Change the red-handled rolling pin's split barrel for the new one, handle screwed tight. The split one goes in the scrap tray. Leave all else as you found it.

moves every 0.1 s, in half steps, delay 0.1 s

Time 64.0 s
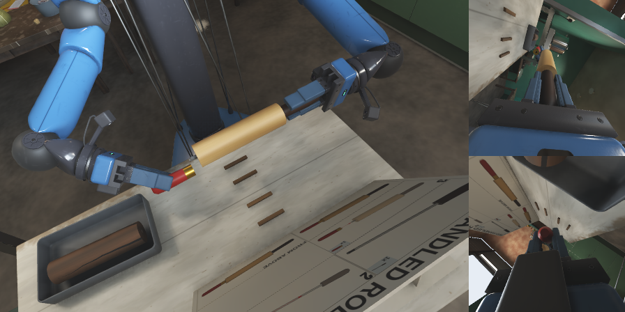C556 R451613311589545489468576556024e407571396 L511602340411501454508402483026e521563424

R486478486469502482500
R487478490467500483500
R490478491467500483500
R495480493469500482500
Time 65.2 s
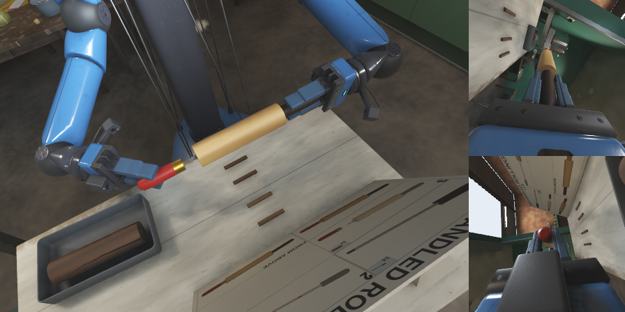C556 R451603308596500473500600500024e407571397 L511602340411501454508402483026e521563424

hold
hold
R500498500
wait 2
R505500502501498497500
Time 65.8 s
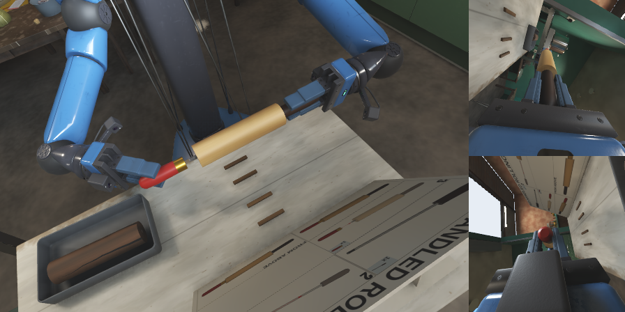C556 R451602309596500473500600500024e407571397 L511602340411501454508402483026e521563424

R508500503
R506500504
R506500504
R506500504
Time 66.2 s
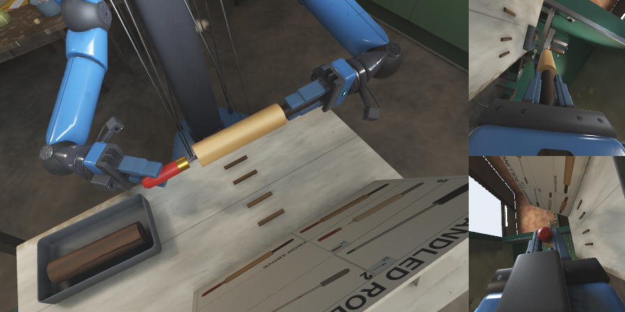C556 R452603309596499474501600501024e407571397 L511602340411501454508402483026e521563424

R506498504
R507498506
R509498505
R506500504
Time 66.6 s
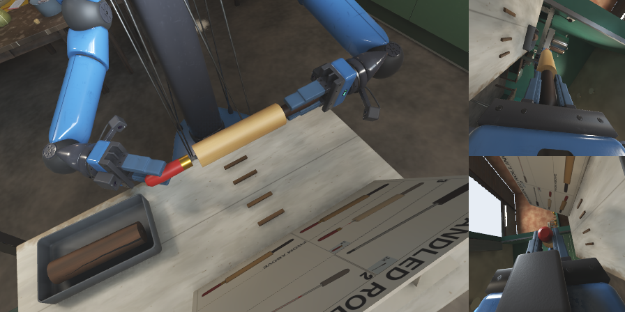C556 R454603310596499474501600501024e407571398 L511602340411501454508402483026e521563424

hold
hold
hold
R503498501
R505498502
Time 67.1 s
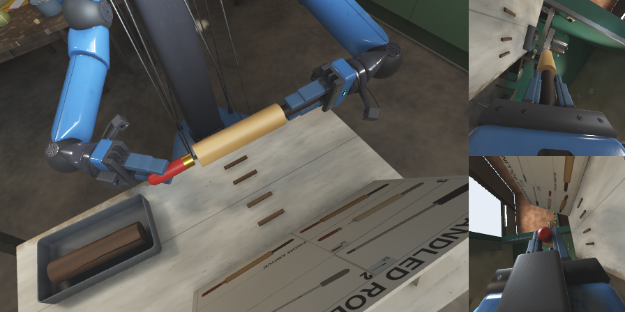C556 R455603310596499474501600501024e407571399 L511602340411501454508402483026e521563424

R509498505
R509498505
hold
R504500505 L496498500493500499500
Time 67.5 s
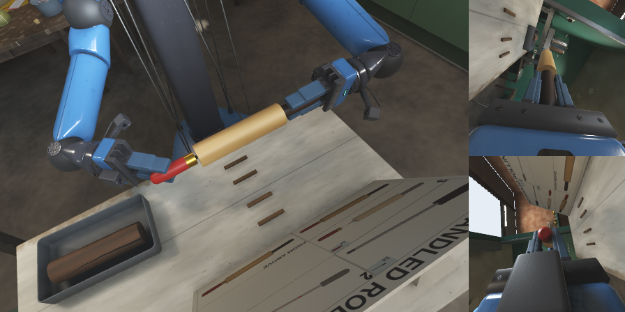C556 R456602311596499474501600500024e408571399 L511602340411501454508402483026e521563424

L496498500458500480500
L496498500420500461500
L496498500404500452500
L497498499401500451500
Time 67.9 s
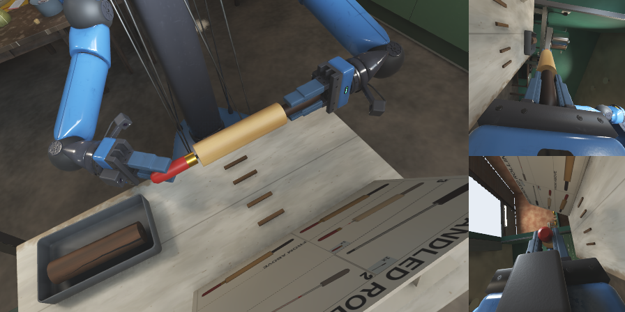C556 R456603311596499473501600500024e408571400 L511602341411501454488403522026e521563424

L497498497401500451500
L497498497401500451500
L496498500401500451500
L496498500401498451500
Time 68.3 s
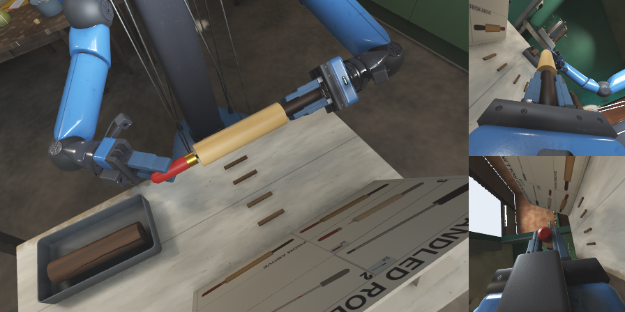C556 R456603311596499474501600500024e408571400 L511602341411501454459454579026e521563424

L496498500401498451500
L497500497401500451500
L497500497400500449500
L497498497400498449500
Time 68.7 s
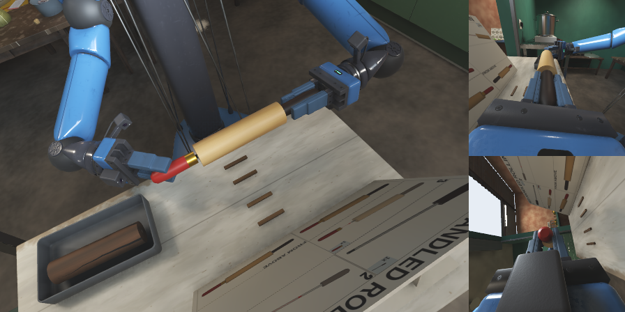C556 R456603311597499474501600500024e408571399 L511602341411501454457534584026e521563424

L497498499401498451500
L497498497401498451500
L497498497399498452500
L497498497399498452500
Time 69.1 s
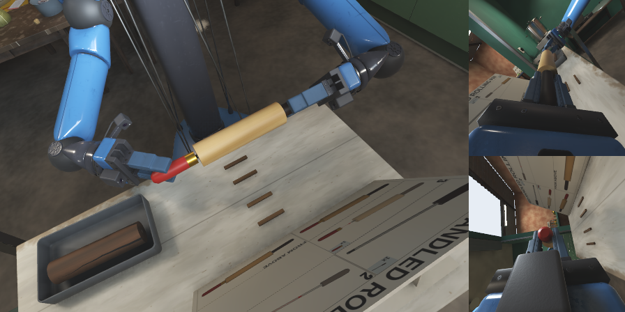C556 R456603311597499474501600500024e408571399 L511602341411501454484593533026e521563424

R503498501 L497498499401498451500
R503498501501500497500 L497498499401500451500
L497498499401500451500
R501496502503500497500 L496498500400500449500
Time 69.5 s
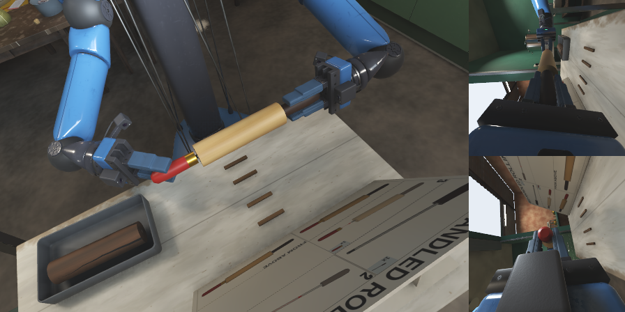C556 R456602311597499474501600500024e408571399 L511602341411501454516594470026e521563424

R500494500502500495500 L496498500401500451500
R502494499502500495500 L497498499401500451500
L498500501401500451500
R500494500504500494500 L498500501401500451500
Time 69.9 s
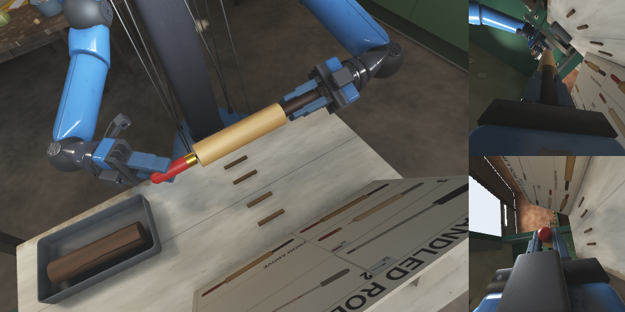C556 R456602311597499474501600501024e407571399 L511602340411501454545527415026e521563424

L498500501401500451500
R497496499 L498498501401500451500
R495496498 L498498501401500451500
R493496499 L500498500409500455500
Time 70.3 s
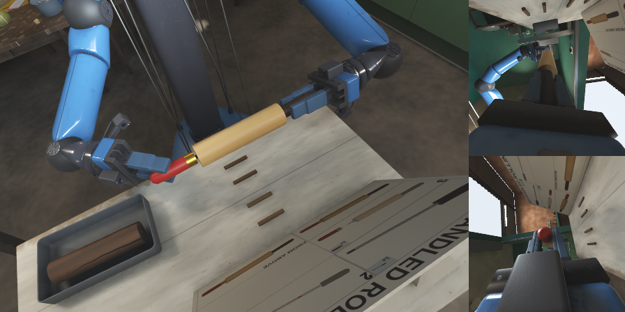C556 R456602311597499474502600501025e407571399 L511602340411501454539446425026e521563424

L501500502444500473500
L503500503479500491500
L503498503
hold
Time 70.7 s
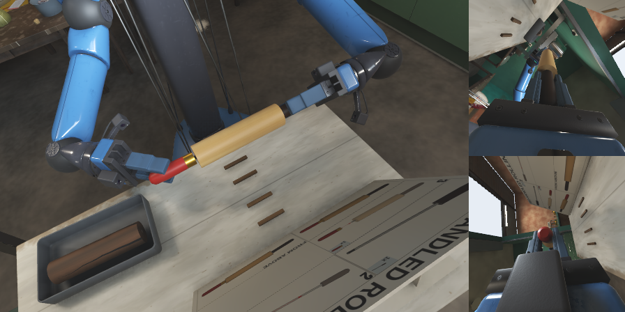C556 R456602311597499474502600501025e407571399 L510602340411501454526418449026e521563424

R497496499
R500496500
R501496502 L503500501501500502516
R501496502
hold
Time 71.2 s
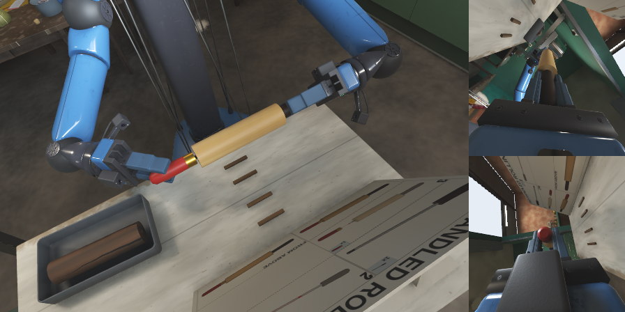C556 R456602311597499474502600501025e407571399 L511602340411501454526418449026e521563424

hold
hold
hold
L499498503508500503500
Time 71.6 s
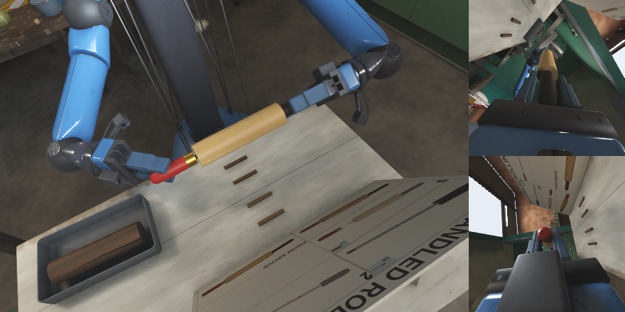C556 R456602311597498474502600502025e407571399 L511602340411500454526418449042e521563424

L499498503540500521500
L500500500578500540500
L500500500595500548500
L500498500597498550500
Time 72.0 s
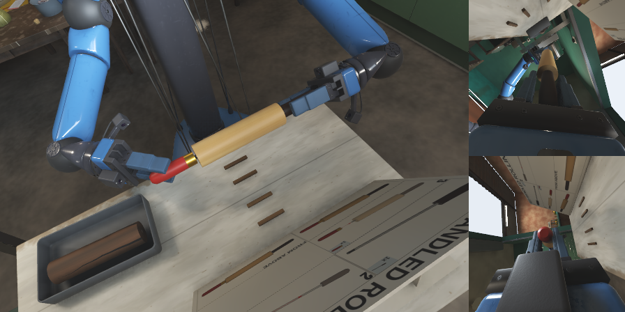C556 R456602311597498474502600502025e407571399 L511602340411501454540452422042e521563424

L500498500597498550500
L499500503597500550500
L499500503597500550500
L500500500597500550500
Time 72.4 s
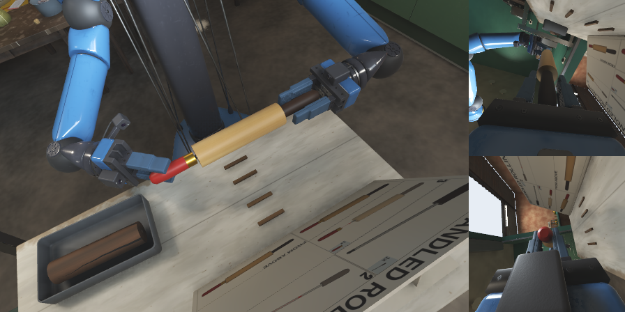C556 R456602311597498474502600502025e407571399 L511602340411501454544533416042e521563424

L500500500597500550500
L500498500597498550500
L500498500597498550500
L499498503595500550500
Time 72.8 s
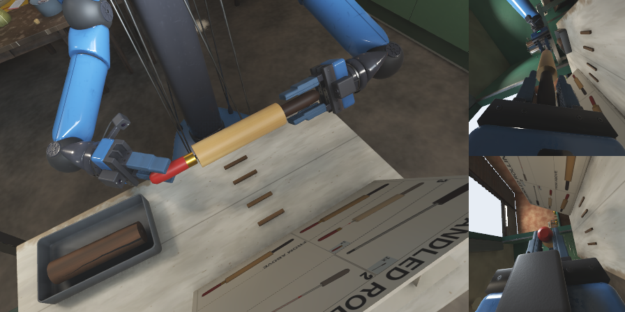C556 R456602311597498474502600502025e407571399 L511602340412501453519592466042e521563424

L499498503596500552500
L500500500597498550500
L500500500597500550500
L498498501597500550500
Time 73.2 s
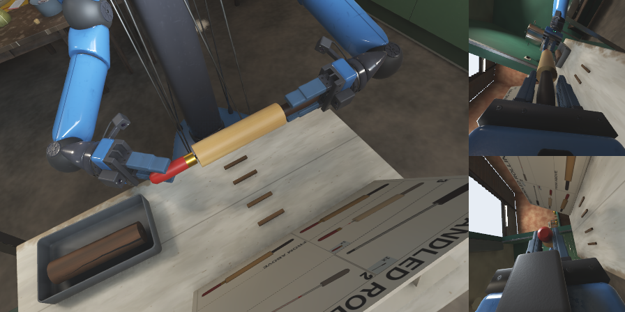C556 R456602311597498474502600502025e407571399 L511602340412501453481591537042e521563424

L500498500597500550500
L501500502597498550500
L501500502597498550500
L498498501597500550500
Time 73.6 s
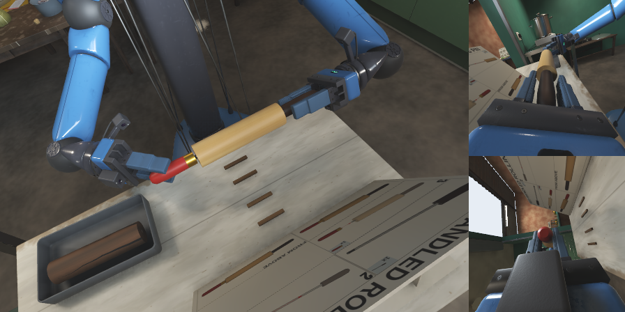C556 R456602311597498474502600502025e407571399 L511602340411501454457539582042e521563424

L498498501598500551500
L500500500597498550500
L500500500597498550500
L501498502595500550500
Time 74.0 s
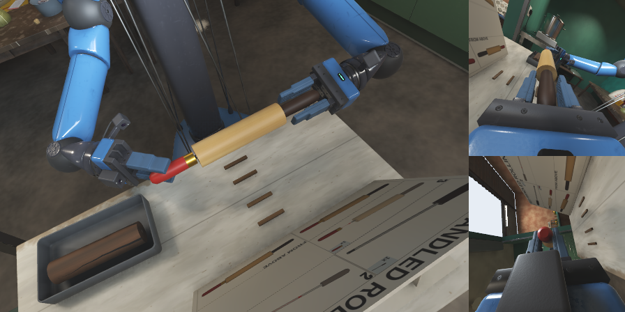C556 R456602311597498474502600502025e407571399 L511602340412501453460449576042e521563424

L499500503597500550500
L500500500597500550500
L500498500597498550500
L500498500591498545500
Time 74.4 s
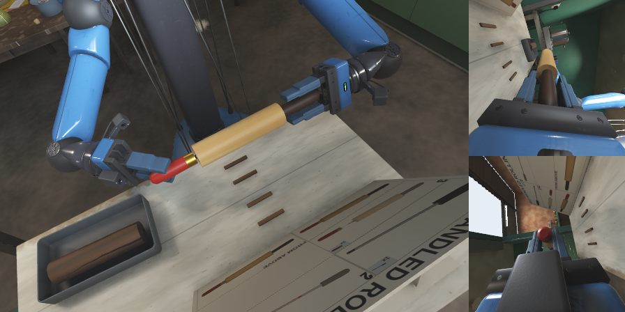C556 R456602311597498474502600502025e407571399 L511602340411500454491402517042e521563424

L498500501557500529500
hold
hold
L501498502500500500460
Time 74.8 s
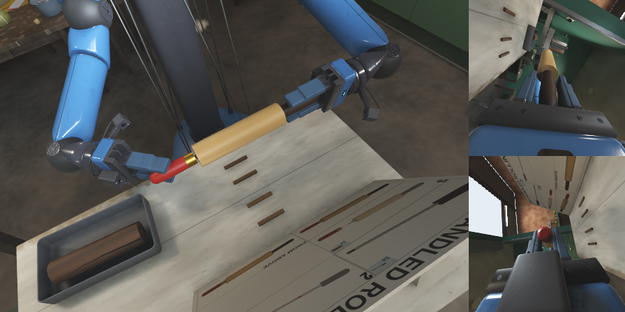C556 R456602311597498474502600502025e407571399 L510602340411500454509402483042e521563424

L501498502500500500460
L500498500500500500460
L500500500500500500461
hold
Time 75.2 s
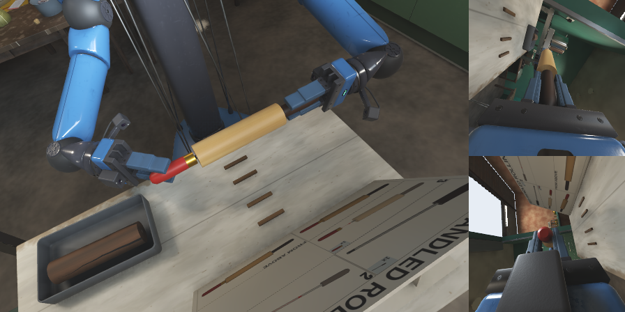C556 R456602311597499474502600502025e407571399 L511602340411500454509402483026e521563424

hold
L500498500491500495500
L500498500457500478500
L498500501422500460500
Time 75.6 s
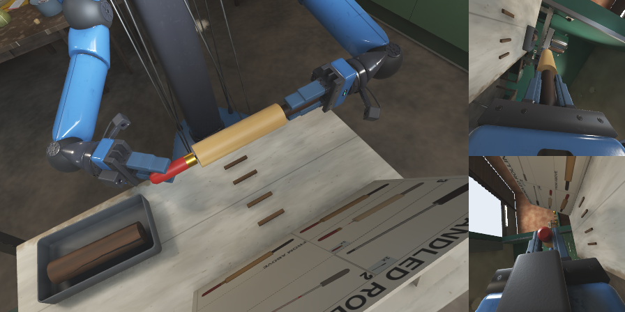C556 R456602311597499474502600501025e407571399 L511602340411500454501400497025e521563424

L498500501405500452500
L501498502403500450500
L500498500403500450500
L500500500403500450500
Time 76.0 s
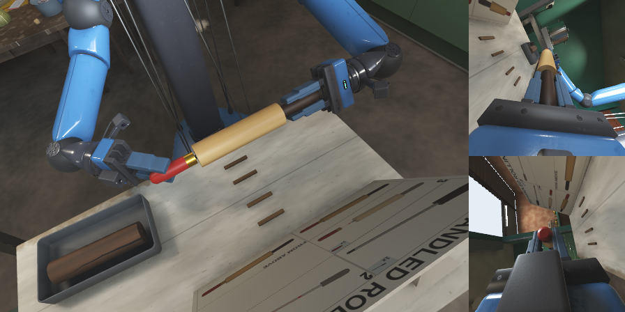C556 R456602311597498474502600502025e407571399 L511602340411501454470422556025e521563424

L498500501403500450500
L500498500403500450500
R501496502500500496500 L500498500403500450500
L501498502403500450500
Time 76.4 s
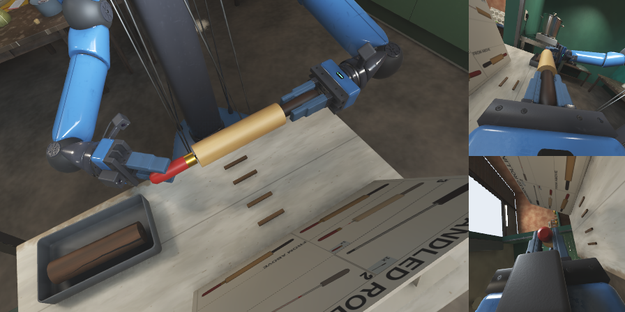C556 R456602311597498474502600501025e407571399 L511602340411501454454505588025e521563424

L499500503403500450500
R500498500 L498500501403500450500
L498500501403502450500
L500498500403502450500
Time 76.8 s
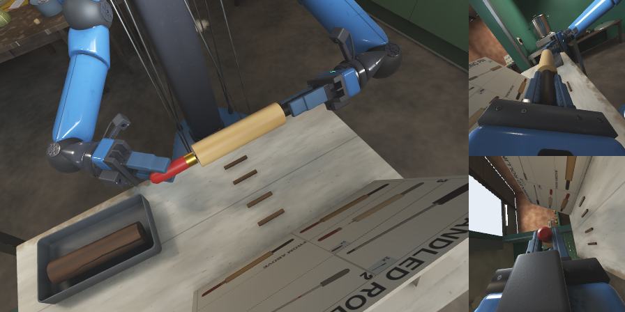C556 R456602311597498475502600501025e407571399 L511602340412500453467570563025e521563424

L498498501403502450500
L499498503403502450500
L499500503402502449500
L499500503402502449500
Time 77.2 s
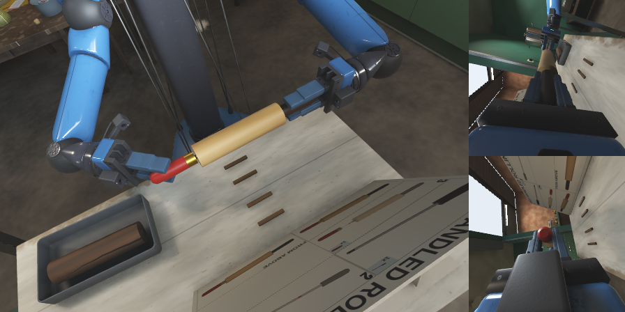C556 R456602311597498475502600501025e407571399 L511602340412500453507599487025e521563424

L500500500403502450500
L500500500403502450500
L500498500402502449500
L499498503402500449500
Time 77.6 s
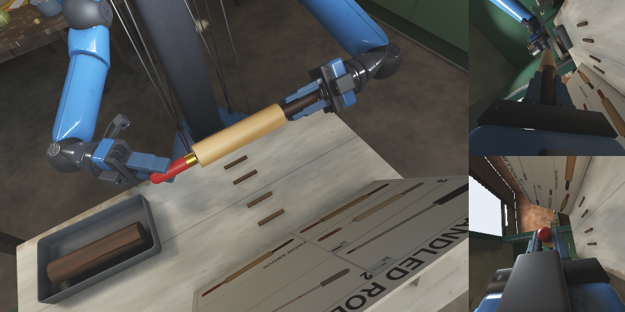C556 R456602311597498474502600501025e407571399 L511602340412500453539555426025e521563424

L499500503403500450500
L501500502403502450500
L500498500402502449500
L501498502402500449500
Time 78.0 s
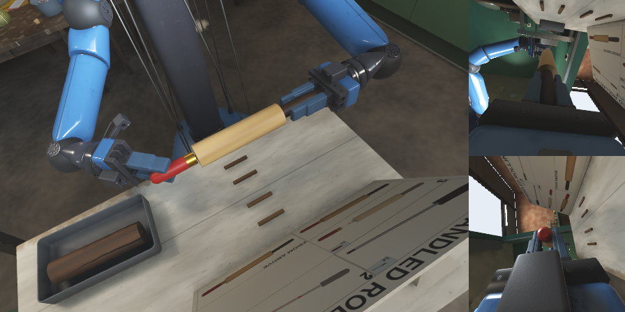C556 R456602311597498474502600501025e407571399 L511602340412500453546485412025e521563424

L499500503403500450500
L500500500411500454500
L500498500445500470500
L501498502480500488500
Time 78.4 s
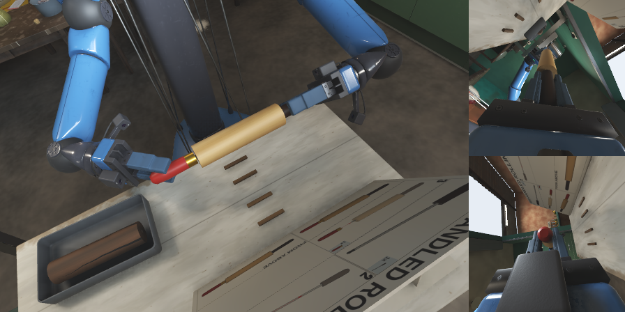C556 R456602311597498474502600501025e407571399 L511602340412500453527419448025e521563424

L501500502
hold
L500500500500500500517
hold
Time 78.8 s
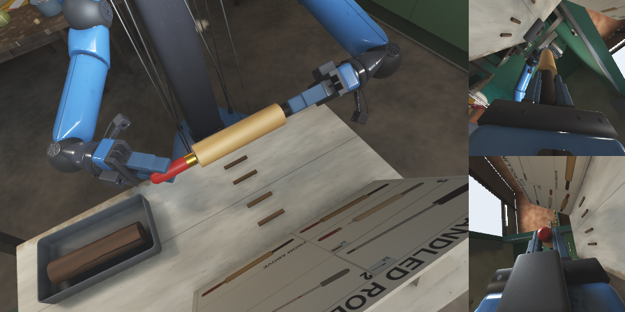C556 R456602311597498474502600501025e407571399 L511602340412500453527418449025e521563424

hold
hold
hold
hold
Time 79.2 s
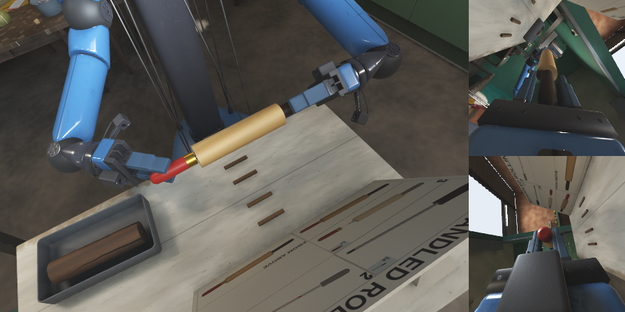C556 R456602311597498474502600501025e407571399 L511602340412500453527418449042e521563424

L501500502508500503500
L501500502541500522500
L498498501578500540500
L500498500594500547500
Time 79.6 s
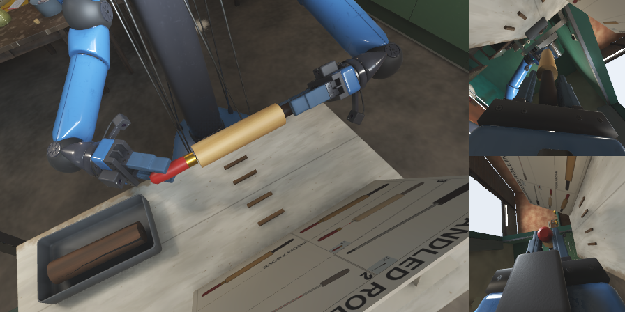C556 R456602311597498474502600501025e407571399 L511602340411500453538443427042e521563424

L500500500597500550500
L500500500597500550500
L498498501597500550500
L498498501597498550500
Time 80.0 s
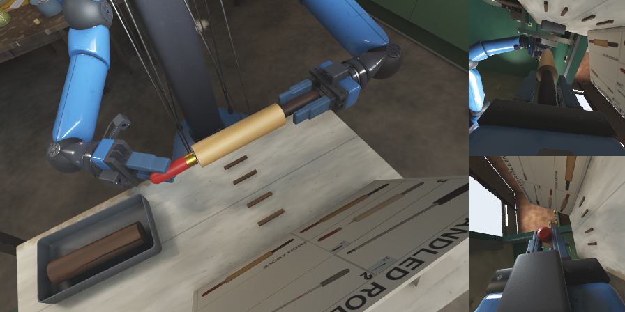C556 R456602311597498474502600501025e407571399 L511602340411501454546512412042e521563424

L501498502597498550500
L501500502595500550500
L500500500595500550500
L498498501597500550500
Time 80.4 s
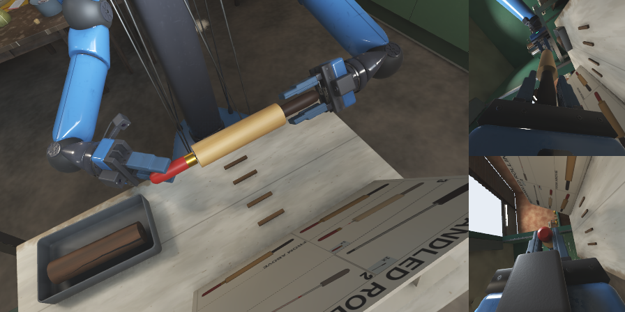C556 R456602311597498474502600501025e407571399 L511602340411500454523587457042e521563424

L498498501597500550500
L501500502597500550500
L501500502598498551500
L500498500597498550500
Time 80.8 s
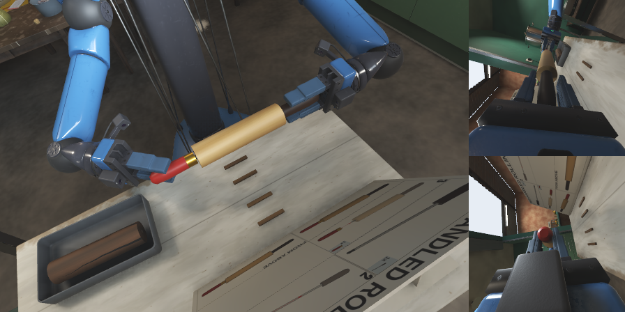C556 R456602311597498474502600501025e407571399 L511602340411500453485595529042e521563424

L498498501597500550500
L500498500597500550500
L500500500597500550500
L500500500597498550500
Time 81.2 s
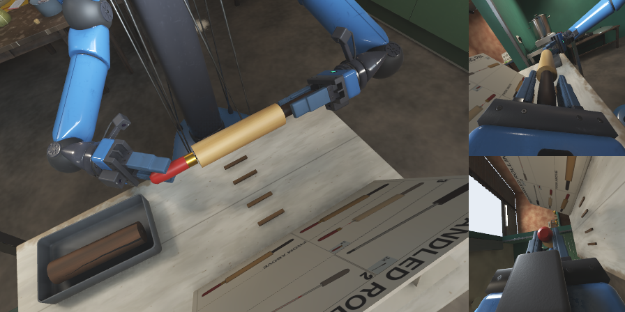C556 R456602311597498474502600501025e407571399 L511602340411501454458539582042e521563424

L499500503597498550500
L499498503597500550500
L500498500597500550500
L500500500597498550500
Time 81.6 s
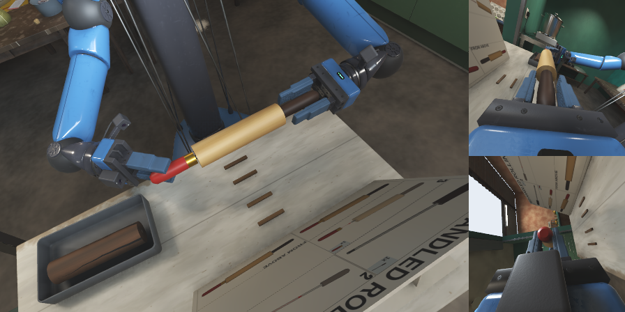C556 R456602311597498474502600501025e407571399 L511602340411501454458458580042e521563424

L500500500597498550500
L500498500595498550500
L499498503595500550500
L499500503597500550500
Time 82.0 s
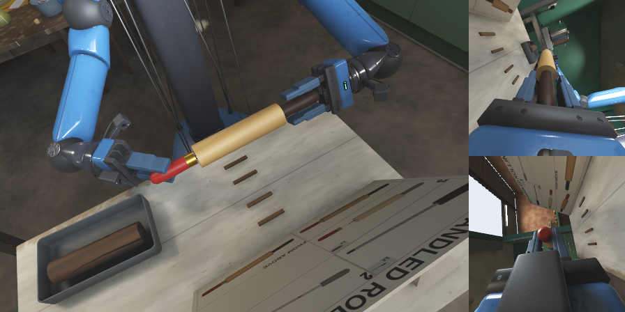C556 R456602311597498474502600501025e407571399 L511602340411500454486405526042e521563424

L500500500591500545500
L500498500557500529500
hold
L500500500503500501500
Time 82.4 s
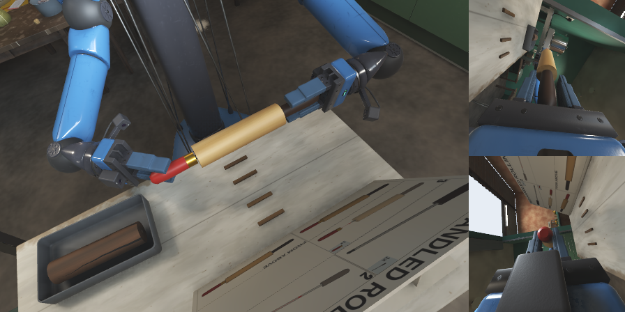C556 R456602311597498474502600501025e407571399 L511602340411500454508402483042e521563424

L500500500500500500460
L500498500500500500460
L499498503500500500460
hold
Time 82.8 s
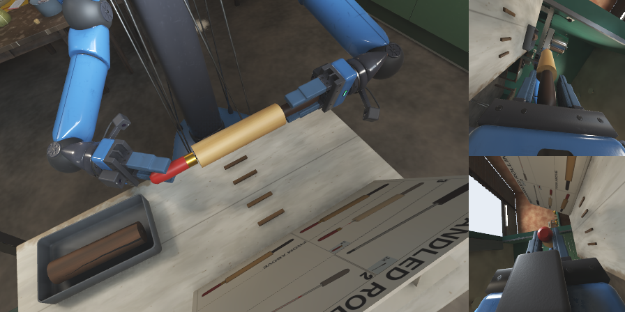C556 R456602311597498474502600501025e407571399 L511602340411500454509402483041e521563424

L500500500500500500460
hold
L500500500492500497500
L500498500457498478500
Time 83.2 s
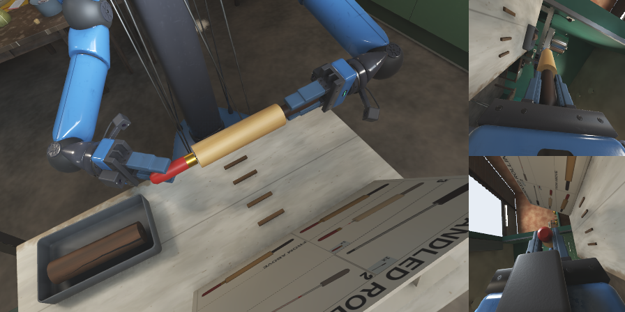C556 R456602311597498474502600501025e407571399 L511602340411500454508402483026e521562423

L500498500422500460500
L500498500405500452500
L499500503403500450500
L501500502403500450500
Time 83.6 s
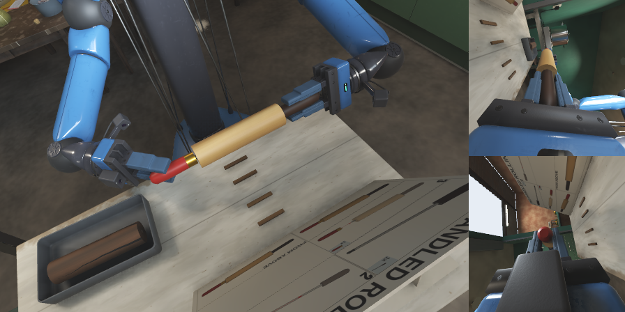C556 R456602311597498474502600501025e407571399 L511602340411501454474416548026e521563424

L500498500403500450500
L500498500401500451500
L498500501401500451500
L501498502404500452500
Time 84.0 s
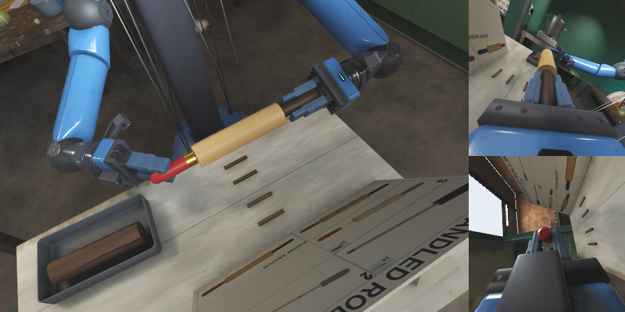C556 R456602311597498474503600501025e407571399 L511602340412501453454484587025e521563424

L501498502403502450500
L501498502401502451500
L499498503403502450500
L499498503403502450500
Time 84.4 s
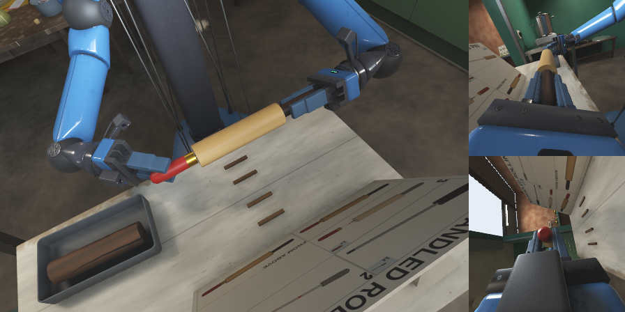C556 R456602311597498475503600501025e407571399 L511602340412501453464563569025e521563424

L499500503403502450500
L500498500403502450500
L500498500403502450500
L501500502403502450500
